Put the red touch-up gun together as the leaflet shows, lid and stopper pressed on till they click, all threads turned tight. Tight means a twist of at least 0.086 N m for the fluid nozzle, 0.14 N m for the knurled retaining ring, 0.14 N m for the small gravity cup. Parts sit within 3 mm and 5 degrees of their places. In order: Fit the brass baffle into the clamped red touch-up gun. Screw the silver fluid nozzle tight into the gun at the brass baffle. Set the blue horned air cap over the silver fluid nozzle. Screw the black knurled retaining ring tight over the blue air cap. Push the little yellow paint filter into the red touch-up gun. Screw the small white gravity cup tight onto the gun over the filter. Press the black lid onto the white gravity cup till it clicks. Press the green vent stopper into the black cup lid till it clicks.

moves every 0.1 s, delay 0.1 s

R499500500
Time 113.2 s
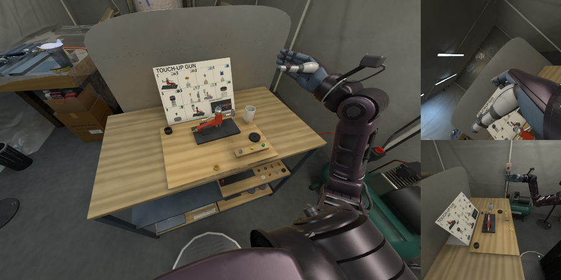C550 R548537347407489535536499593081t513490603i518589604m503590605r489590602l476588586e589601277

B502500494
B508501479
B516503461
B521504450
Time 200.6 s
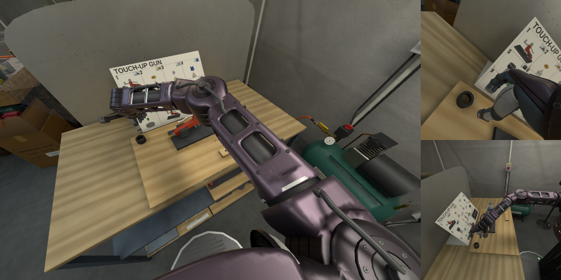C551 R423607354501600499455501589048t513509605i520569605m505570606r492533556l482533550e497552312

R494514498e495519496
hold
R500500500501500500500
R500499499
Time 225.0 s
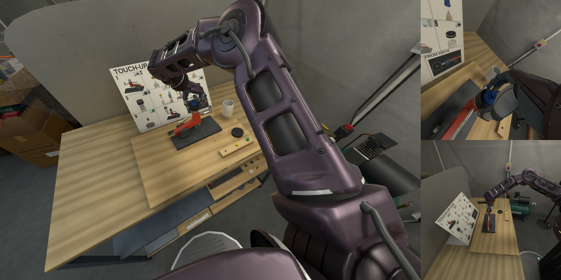C551 R485587368501600499567500575044t513511604i521568605m505567605r492533553l482532547e519517313

R500499499500442501500r500501503e563500511
R499499498500440501500r500500502l500500501e570517514
R498499499500439501500l500500501e568525511
R499498500501441501500
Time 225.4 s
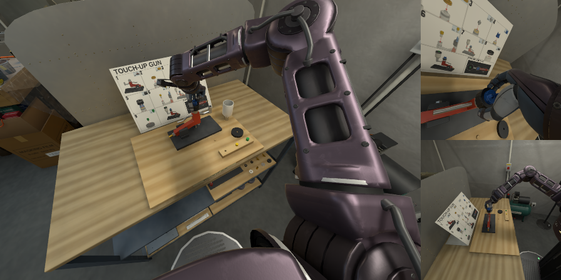C551 R485587368501600499500501600044t513511604i520568605m505568605r492534555l482532549e543521318

R499499499501443501500l500500501
R499499498500446500500
R500499499500449500500
R499500500500451501500l500501501
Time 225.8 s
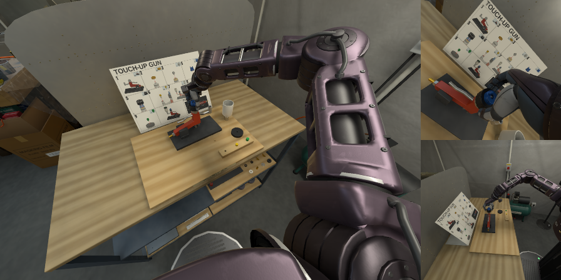C551 R485586368501600500426501567044t513511604i520568605m505568605r492534555l482532549e557529319

R499500500500450501500e505544509
R500500499500447500500
R500500498500448500500t500505500i500495500m500495500
R498499498501460501500
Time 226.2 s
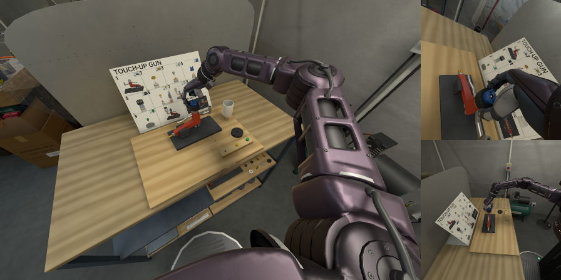C551 R485586368501600499401501512043t513512605i520567605m505567605r492534555l482533550e555544322

R498499497501475501500t500505500i500495500
R499499498501488500500t500499500i500495500m500496500
R500500499501504500500i500495500m500495500
R500500500500528499500t499502500i500499500m500499500
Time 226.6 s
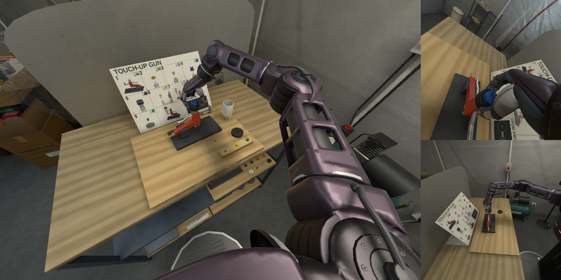C551 R484586368500600500400500492037t513512605i520561605m505562605r492534555l482533550e551546323

R501500500500547499500t500510499i500499500m500499500r500500499l500500499
R501499499501553500500t501515498i499496499m500497499r500500497l501500498
R500499498501552501500t502515497i499493498m500494498
R499499499500551501500i499490498m500492498l501500498e500473495
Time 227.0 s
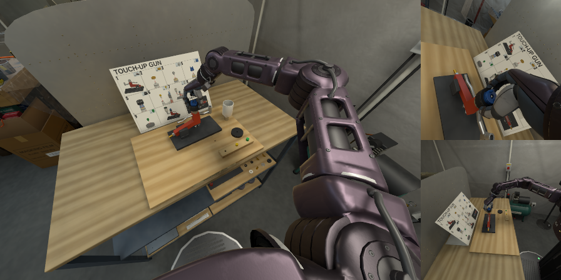C551 R485587368501600500417501555035t512516604i520563605m506563605r492534553l482533549e560539320

R498499499500552501500r500500498l500500498
R499499499500554500500r500500498
R499499499500558500500t502514498r500500498l500500498e468484503
R499499499500561500500e455479501
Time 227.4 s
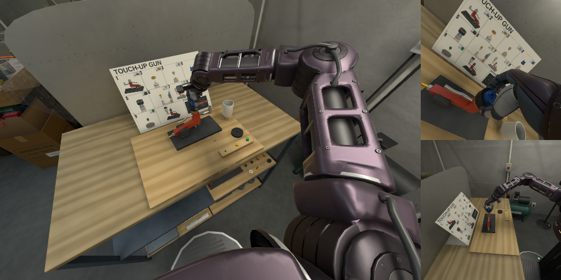C551 R485587368500600499486501599034t512515604i521562605m506562605r492533551l482533546e552531320

R499499498500561500500t503514498r500500498l501501498e442470496
R500499498500561499500e433470490
R500499499500562499500e430480487
R500499498500553499500t501508499i499496499m500497499e436490486
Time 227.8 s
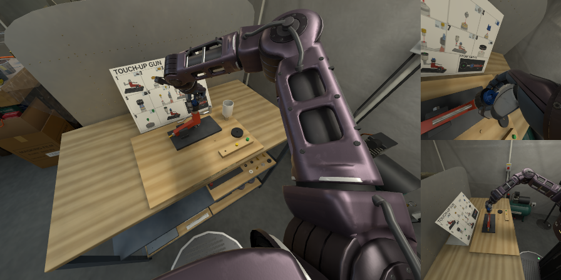C551 R485587368500600499556501583034t513514605i521561605m506561605r492534549l483534545e529520317

R499499498500539499500t499501500i500501500m500501500r500500501l500499501e450494485
R499499499501522500500t499498500i500503500m500503500e468497490
R499499499t500496500i500504500m500504500
R500499498500502500500i500504500m500504500
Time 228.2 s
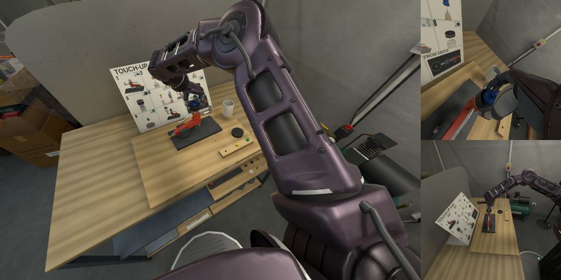C551 R485587368500600500583500556041t512511605i521565605m506565605r492533550l482533546e515519313

hold
Ri500502500m500502500r500500502l500500501
R498499499500496500500t500501500r500500503l500500502
R499500499500477500500i499501500l500500503
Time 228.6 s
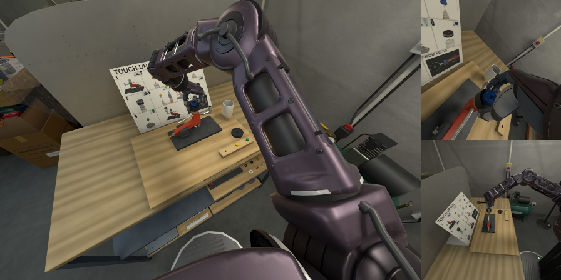C551 R485587368500600499580500560044t512510605i521567605m506567605r492533552l482533547e515519313

R500500499500455500500r500501503l500500503e545490507
R500499498500443500500e562497511
R499499499500440501500r500500502e569514514
R498499499500440501500e568525512
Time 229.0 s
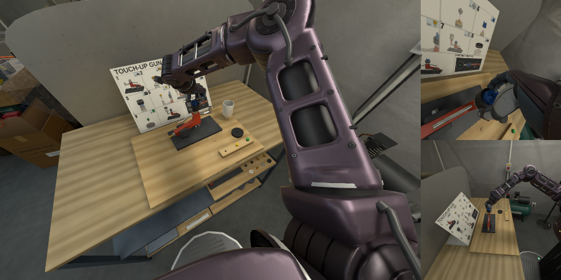C551 R485587368501600499525501597044t512511605i520568605m506567605r492534555l482533549e536518317

R499499499500441501500
R500499499500443500500
R499499499500445500500l500500501
R499499499501448501500
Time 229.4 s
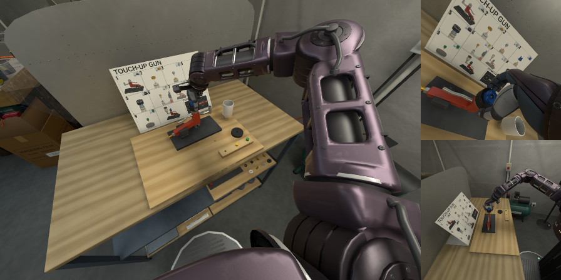C551 R484587368502600499449501586044t512511605i520568605m506567605r492534555l482533550e555527318

R499500500500450501500
R500500500500455501500t500505500i500495500m500495500e508536507
R500500499500465501500
R500500498500475501500t500505500i500495500m500495500
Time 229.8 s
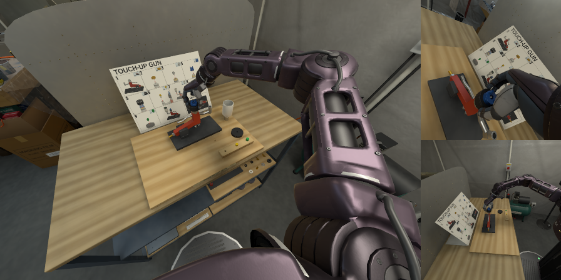C551 R485587368500600500407500537038t513514605i520564605m506564605r492534555l482533550e559539320

R499499498501487500500t500499500i500495500m500495500
R499499498501501500500t500503500i500499500m500498500
R499500499500522499500t500509499i500497500m500497499r500500499l501500498e503483496
R500500499500539499500t501516497i500496499m500495498r500500497
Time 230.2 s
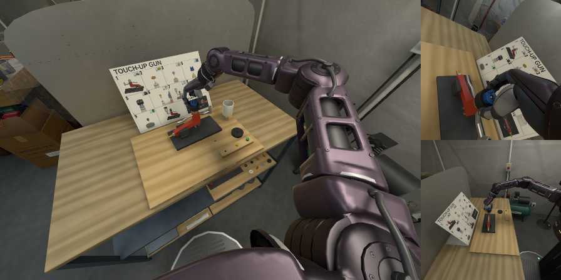C551 R485587368501600500409501541036t512514605i520563606m506562606r492534555l482533550e559538320

R500499499500547500500i499494499
R499499499500548500500t502515497i499492499m499492498l500500498e491480497
R499499499500549500500r500500498l500500498
R499499499500555500500r500500498
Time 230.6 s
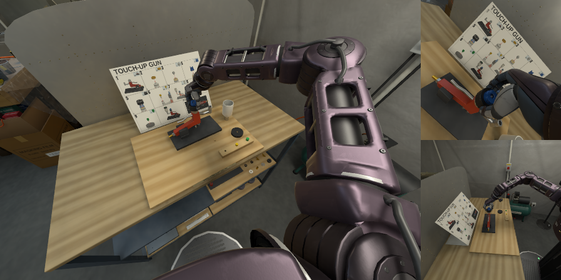C551 R485587368501600499453501588034t512516605i520563606m505562605r492533552l482533547e555529319

R499499499501559500500i499492498r500500498l500500498
R499500499501561500500e451485500
R499500499500561500500r500500498l500501498e439477494
R500499499500561500500e432479489
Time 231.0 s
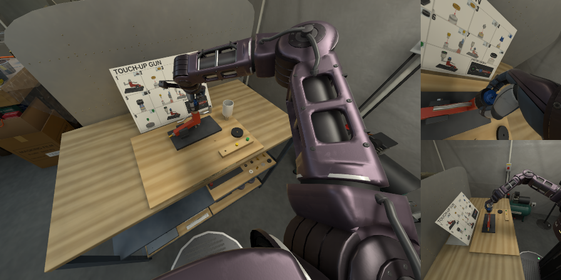C551 R485587368500600499532501595034t512515605i520562605m505562605r492533550l482533545e537523319

R500499499500557499500t501510499i499496500m500496499l500500499e434488486
R500499499500543499500t500503500i500499500m500499500r500500501l500499501e447495486
R499499499500527500500t500499500i500502500m500502500e463497488
R500499499501512500500t501497500i500504500m500504500
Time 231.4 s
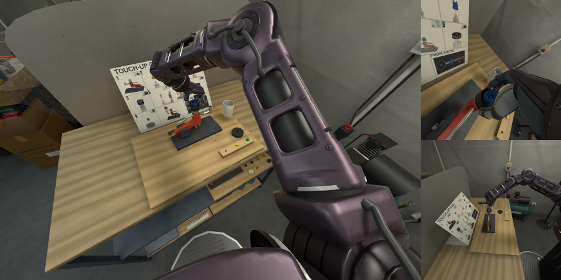C551 R485587368500600499581500559037t511513605i520563605m505562606r492533550l482533545e516519314

Rt501496500i500505500m500504500
R500499498500500500500i500503500
Rm500502500
Rt500501500m500502500r500500502l500500501
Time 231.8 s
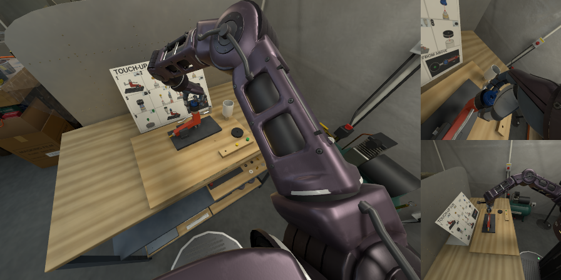C551 R485587368500600500582500557045t512510605i520567605m505567605r492533551l482533546e515519313

Ri500501500r500500503l500500502
R499500499500494500500l500500503
R499500499500476500500r499501503l500500503
R500500499500458500500e542490506
R500499498500449500500r500500502e556497510
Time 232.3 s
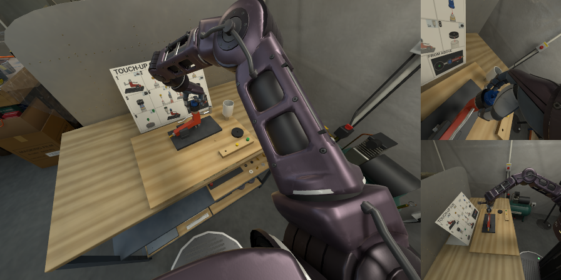C551 R485587368501600499562500578044t512511605i520568605m505568605r492534554l482533549e523516314

R499499499500447501500r500500501e560509512
R498499499500447501500e562521512
R499499499500447500500
R500499499500448500500
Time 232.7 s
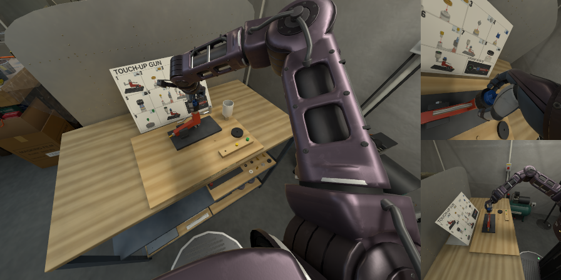C551 R485587368501600499493501600044t512511605i520568605m505568605r492534555l482533550e545522318

R499499499500448500500
R499499499500449501500
R499499499500451501500
R499500499500452501500e515534505
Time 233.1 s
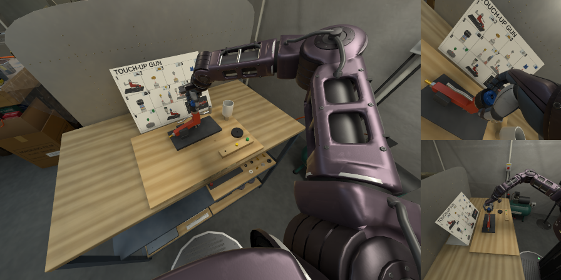C551 R485587368501600500436501577044t512511605i520568605m505568605r492534555l482533550e558530319

R499500499500452500500t500503500i500496500m500496500
R500500499500462500500t500505500i500495500m500495500
R499500499500477501500i500495500m500495500
R499500498501490501500t500500499i500495500m500495500
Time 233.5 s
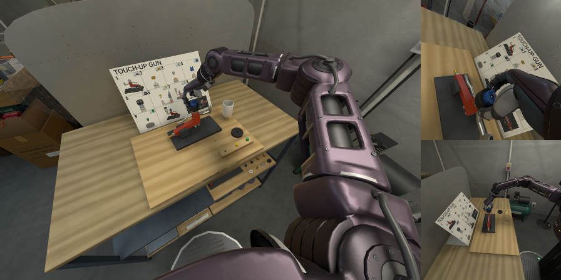C551 R484587368500600500405500531038t512513605i520564605m505564605r492534555l482533550e558541321

R499499498501498500500t500499500i500495500m500495500
R499499499500515499500t500503500i499500500m500499500
R500500499500534499500t501509499i499498499m500498498r500500499
R501500499500546500500t502515498i499496499m500496498r500500497l501500498
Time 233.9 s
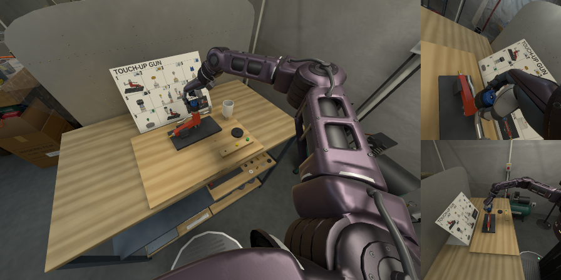C551 R484587368501600500408501539037t512512605i520562606m505562606r492534555l482533550e559538320

R500499498500549500500t502515497i499494499m500494498
R499499499500551500500i499492499m500493499e483473497
R498499499500553500500i499491499m500492498r500500498l501500498
R499499499501555500500t502513498r500500498e466481500
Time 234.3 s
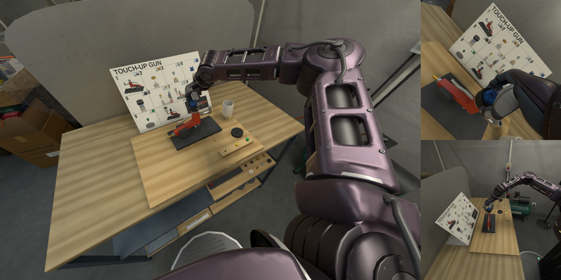C551 R485587368501600499452501588034t512515604i520562605m505562605r492534552l482533548e553527319

R499499499501555500500m500493498r500500498l500500498
R499499499500555500500e452487499
R499499499500556500500t502515497i499493498m500494498r500500498l500500498e442483494
R499499498500556499500e438485490
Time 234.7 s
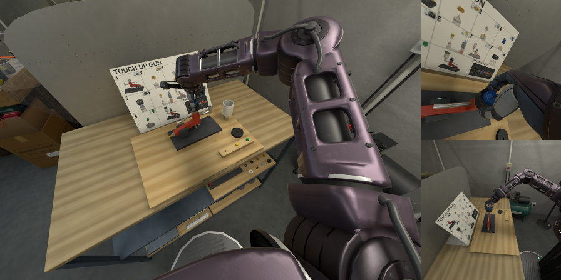C551 R485587368500600499526501597034t512514604i520561606m505561605r492534550l482533545e535521318

R500500498500556499500e435493487
R499499498500547500500t503515498i499494499r500501498l500501499e442497485
R499498499500526500500
R499498499
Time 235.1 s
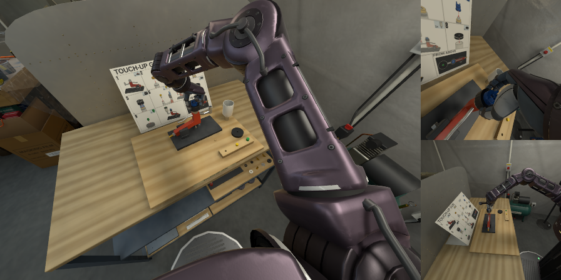C551 R486587368500600500582500557034t511514604i520562605m505561605r492534548l482534544e516519313

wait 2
Rt503512498i500495499m500496499r500501500
Rt501505500i500498500m500498500
Rt500499500i500501500m500501500r500499500
Rt500497500i500503500m500503500r500499500
Rt500495500i500505500m500505500
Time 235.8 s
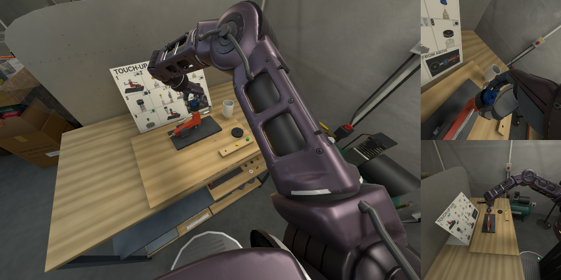C551 R485587368500600500583500556038t511512605i520563605m505562605r492534548l482534544e515519313

hold
Rt501498500i500504500m500504500r500500501l500500501
Rt501501500r500500503
R499500498500498500500t501502500r500499503l500499504
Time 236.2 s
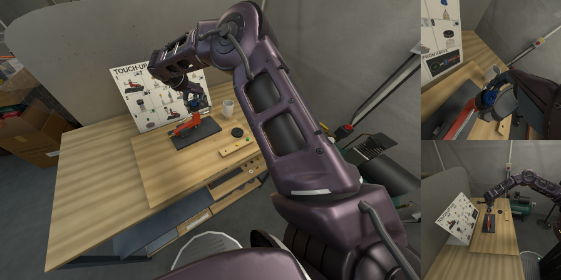C551 R485587368500600499583500556046t511509605i520568605m505567605r492534549l482534544e515519313

R499500498500483500500r500500505
R499500499500464500500t501501500e534489504
R500499499500453500500e548492507
R500498499500452500500t501505500i500495500m500495500r499500503l501500503e553501509
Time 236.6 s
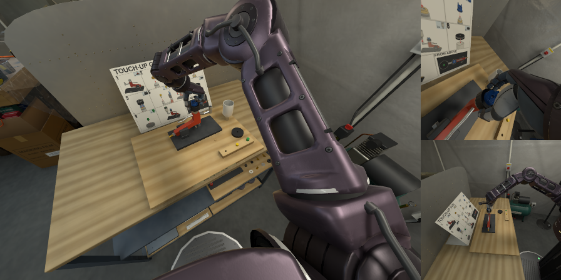C551 R485587368500600499561500580045t512510605i520568605m505568605r492534553l482533548e526516315

R499499498500464500500
R499499499501479501500i500495500m500495500l500500502e527507505
R498499499500491501500t500499500i500495500m500495500
R499500499500500500500i500495500m500495500
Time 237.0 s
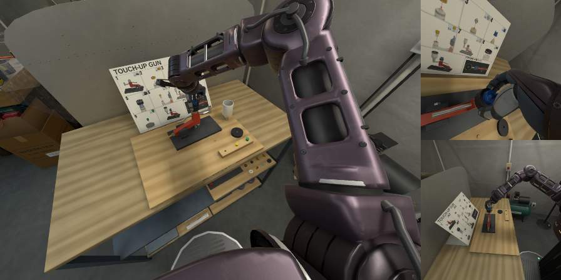C551 R485587368500600500521500598038t513513605i520563605m505563605r491534556l482533550e537518317

R499500499500519500500t500501500i500499500m501500500
R500500498500539500500t501509499i499498500m500498499r500500499l500500499
R500500498500552500500t501517497i499495499m500496498r500500497l501500498e452505496
R500500498500553499500t502520496i499493498m500492497e439499487
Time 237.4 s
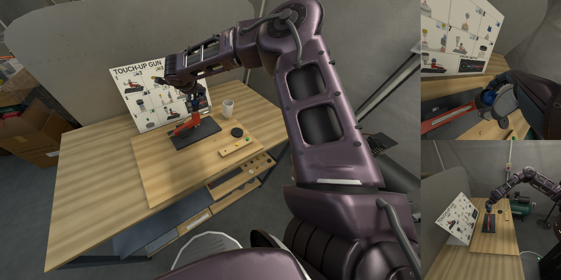C551 R485587368500600499552501585036t512513605i520562606m505562605r491534555l482533550e526520317

R499498498500536499500i499492498l501501498e452497486
R499498499501516500500t502519496i499490498m500491498r500500498l501500498
Rr500500498
R500498499t504518496m500490497r500500498l500500498
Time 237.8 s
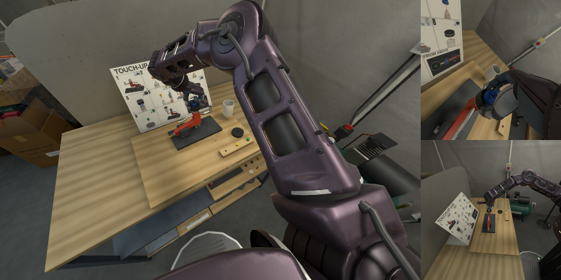C551 R485587368500600499583501556034t511515604i521561605m505562605r491534552l483533547e515519313

Rr500500498l500500498
Rt502510499i499495499m500495499r500500499l500500499
Rt500501500i500499500m500499500r500500501l500500501
Rt500498500i500502500m500502500
Rt500497500i500504500m500504500
Rt500496500i500507500m500506500r500500501l501500501
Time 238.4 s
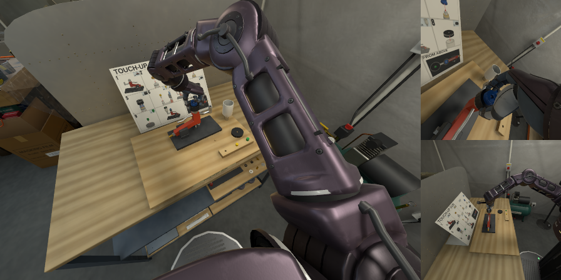C551 R485587368500600500582500557038t511512605i521562605m505563605r492533552l482533546e514519313

Rt501496500i499506500m500505500r500500502l500500501
Rt501499500i499503500l500500501
Rt501501500r500500502l500500501
R499500499500491500500l501499502
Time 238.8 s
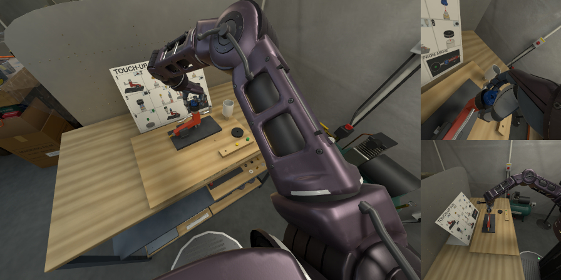C551 R485587368500600500582500557046t512509605i520568605m505568605r492533554l482533548e514519313

R500500499500473500500l500500501e524490503
R500499498500458500500r500500501l500500502e543491507
R500498498500451500500e552496509
R499499499500457500500t500505500i500495500m500495500e548505509
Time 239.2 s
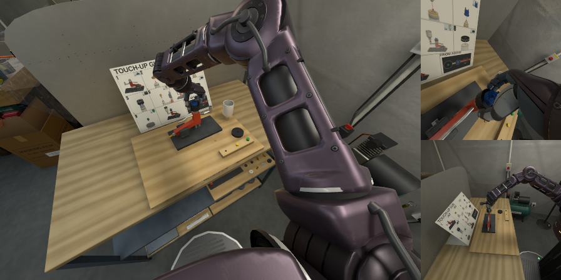C551 R485587368500600499554500584045t512510605i520568605m505568605r492533555l482533549e529516315

R499499499500471500500
R499500499500486500500t500505500i500495500m500495500e518507504
Rt500499500i500495500m500495500
R499500499500509501500i500494500m500495500
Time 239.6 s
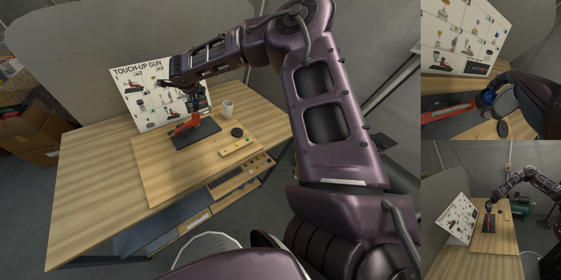C551 R485587368501600500520500598037t512513605i520563606m505563606r492533555l482533550e537519317

R500500499500530501500t500501500i500499500m500499500
R500500498500547500500t501509499i499498499m500498499l501500499e459506499
R499500497500554499500t502516498i499495499m500495498r500500498l501500498e442501491
R499499498500545499500t502519496i499492498m500492497e443497485
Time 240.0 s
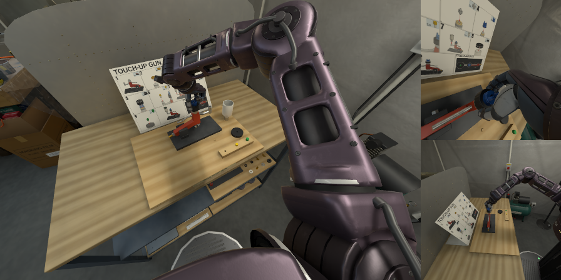C551 R485587368500600499561501580036t512513605i520562605m505561605r492533555l482533550e523520316

R498497499501525500500i499491498r500500497l501500498
R499498499501509500500t505518497i499489498m499490497l500500498
R500498499t507517497m499488497r500500498
Rt508517497m499489497r500500498l500500498
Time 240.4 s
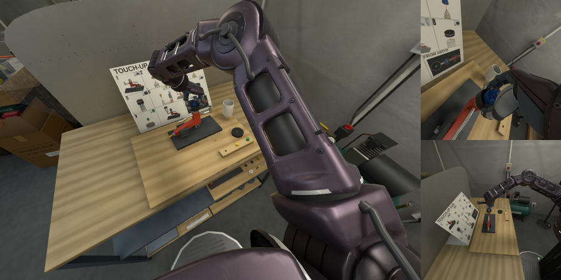C551 R485587368500600499582501557034t508515604i521561605m506561605r492533552l482533547e515519313

Rt509518497r500500498
hold
Rt505510499i499494499m500495499
Rt500501500i500499500m500499500r500500501l500500501
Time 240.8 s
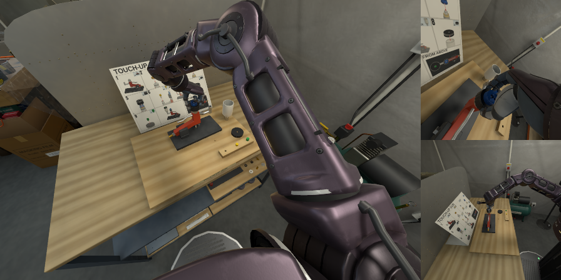C551 R485587368500600499582500557035t509514604i521561606m505561606r492533550l482533546e514519313

Rt499498500i500502500m500502500
Rt499496500i500504500m500504500
Rt501495500i500507500m500507500r500500501l500500501
Rt503497500i499506500r500500502l500500501
Rt503500500i499503500l500500501
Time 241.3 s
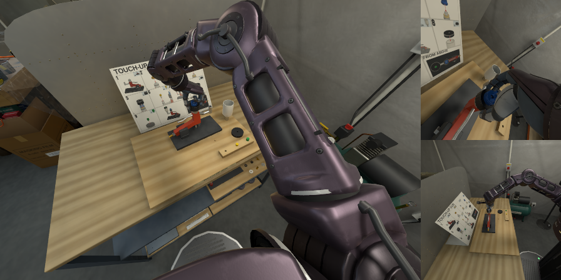C551 R485587368500600500583500556046t509509604i521568606m505568606r492533552l482533547e515519313

Rt503501500m500501500l500500501
R500499499500491500500r500500501l500500501
R500500499500473500500t501501500r500500501l500500501
R500500499500458500500m500499499r500500501l501500501e542491507
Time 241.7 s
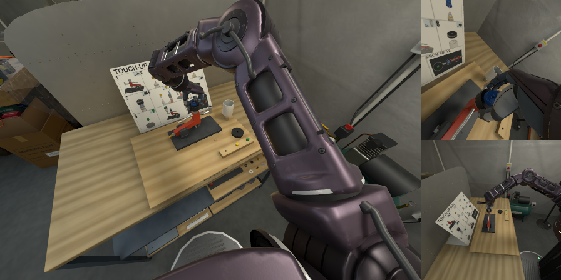C551 R485587368500600499567500574046t512510604i520568606m505569606r492533554l482533548e518517313

R499499498500451500500l501500501e553498510
R499499499500457500500t500505500i500495500m500495500r500501502l500500502e549505509
R499499499500471500500m500495500l500500501
R499499498500486500500t500505500i500495500m500495500l500500501e519505503
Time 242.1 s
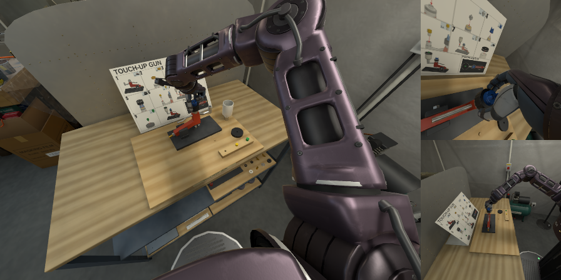C551 R485587368501600499525500597040t513512605i520565606m505565605r492534555l482533550e535518316

R499499498500495500500t500499500i500494500m500495500
R500500499500508501500t500499500i500494500m500499500
R500499499500530501500t500506499i500497499m500498499r500500499
R499499499500547500500t501515497i499495498m500495498r500500498l500500498e458507499
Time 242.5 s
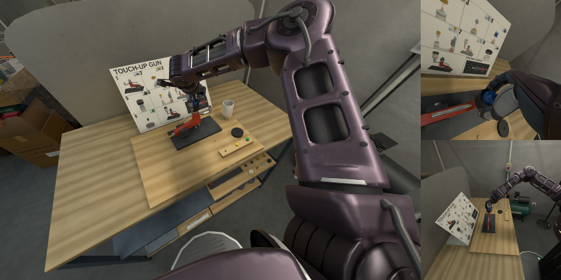C551 R485587368500600499544501590036t512513604i520561606m505562605r492534555l482533550e533519317

R499501498500554499500t502519496i499494498m500493498r500500497l501500498e442502491
R499500498500546499500t504515498i499494499m500495499e443498486
R499498499501526500500t508516498i499493499m499494499r500500498l501500498
R499498500501509500500t510516497i498491498m499492497r500500498
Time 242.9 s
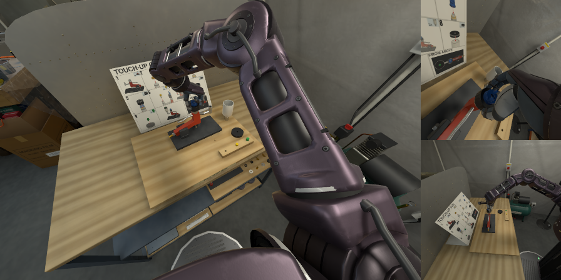C551 R485587368500600499582501558034t508516604i521562605m505562605r492534553l483533548e516520314

Rt509517497i498490498r500500498l500500498
Rm500491497r500500498l500500498
Rt506514497i498493498m500493498
Rt502506500i499497500m500498500r500501500l501500500
Rt500499500i500501500m500501500r500500501l500500501
Rt500497500i500503500m500503500
